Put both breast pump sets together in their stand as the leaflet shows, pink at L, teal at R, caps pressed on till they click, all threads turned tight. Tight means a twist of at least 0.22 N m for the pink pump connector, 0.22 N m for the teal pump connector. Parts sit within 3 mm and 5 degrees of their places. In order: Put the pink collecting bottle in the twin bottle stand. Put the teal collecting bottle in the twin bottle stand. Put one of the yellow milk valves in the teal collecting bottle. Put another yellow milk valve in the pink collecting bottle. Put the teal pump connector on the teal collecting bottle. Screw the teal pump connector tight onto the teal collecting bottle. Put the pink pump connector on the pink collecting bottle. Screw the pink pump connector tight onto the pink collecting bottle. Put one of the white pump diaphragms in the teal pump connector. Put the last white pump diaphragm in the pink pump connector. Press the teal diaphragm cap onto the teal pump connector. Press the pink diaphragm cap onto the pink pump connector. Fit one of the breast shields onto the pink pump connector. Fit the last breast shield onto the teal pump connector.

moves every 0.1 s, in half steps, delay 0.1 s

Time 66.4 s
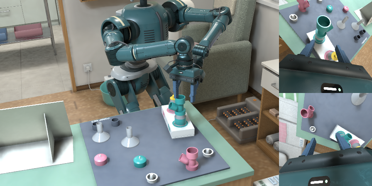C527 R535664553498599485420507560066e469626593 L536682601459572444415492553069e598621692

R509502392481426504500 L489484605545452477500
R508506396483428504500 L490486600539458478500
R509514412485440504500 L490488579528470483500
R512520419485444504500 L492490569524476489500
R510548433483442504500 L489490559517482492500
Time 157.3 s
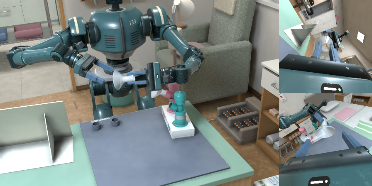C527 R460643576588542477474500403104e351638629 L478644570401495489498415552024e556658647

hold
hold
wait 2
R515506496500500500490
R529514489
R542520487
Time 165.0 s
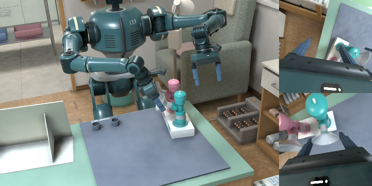C527 R513682579546589505510500401092e418636603 L563665590512593466406500466096e589619676

hold
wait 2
R490484499 L514500504500498500500
R478468497500502500500 L531500508500496500500
R451454488500514500500 L559500515498490500500
R426454479500530502500 L584500522498482500500
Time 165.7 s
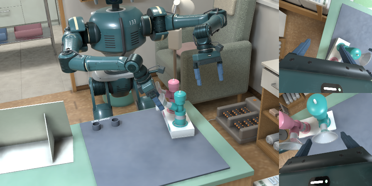C527 R512680579545589505510500401097e416635603 L565665590512593466406500465096e590620678

R413474469501558506500 L601500528498474500500
R411500467505582509500 L609500531498470498500
R417514466505594509500 L607500529500474498500
R421518468505594509500 L594500525500480500500
R421518470505590507500 L570500519498486500500e506496521
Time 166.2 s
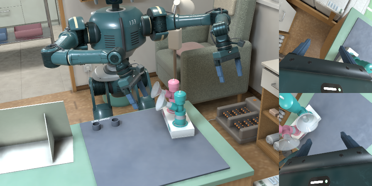C527 R490674572538591482455501411097e397628604 L592664598520593469416500446096e594622689

R425518473503578506500 L545500511498492498500e504498517
R440514479502554504500 L520498504500496498500e501500506
R459510487502530502500
R481506494502512502500
R494502499
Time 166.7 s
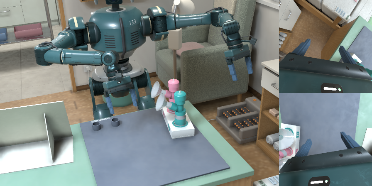C527 R473678565519593468413501451097e391626605 L603665600523593470420500440096e595622692

hold
hold
L500500500
hold
hold
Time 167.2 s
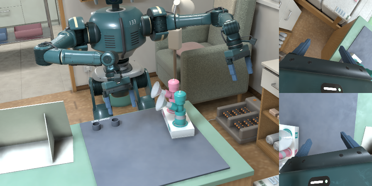C527 R472678565518593468412500452097e391626605 L603664600523593470420500440096e595622692

hold
hold
hold
hold
hold
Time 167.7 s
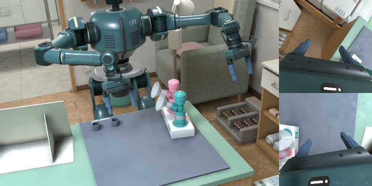C527 R472678565518593468412500452097e391626605 L603664600523593470420500440096e595622692

done
